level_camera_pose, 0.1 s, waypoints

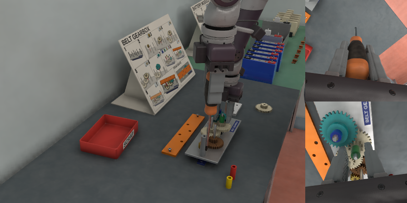R 235 596 1019, 0 100 0, 89 0 -45, 31. L 136 360 713, 1 100 0, 10 0 -100, 30. Base. Camera 1541, 1 47 88, 100 -2 0
R559649505500600500589500455031 L534590428501600500510500400030 B500500500

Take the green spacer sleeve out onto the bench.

R559650505499600501589501455031 L534590428501600500510500400021
